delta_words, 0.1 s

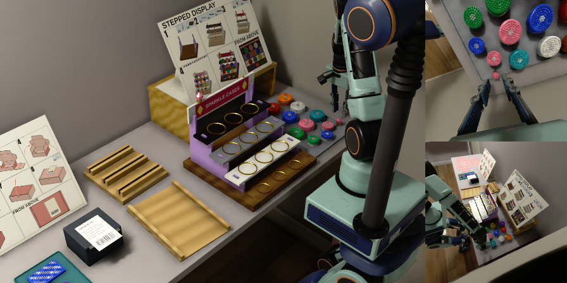R 442 1131 1666, 11 99 10, -66 0 75, 34. Base. Camera 1206, -1 61 79, 100 1 0

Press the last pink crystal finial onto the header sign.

R down 18 ccw 1
